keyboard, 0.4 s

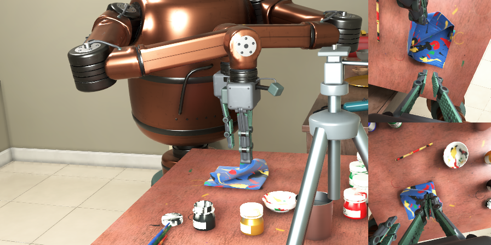R 120 431 1282, 0 100 1, -32 1 -95, 2. L 110 437 1430, 1 100 1, -95 0 32, 18. Camera 511, -2 26 97, 100 7 0

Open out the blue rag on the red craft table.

R> d3 f3 s10 x2 L> a6 f6 s7
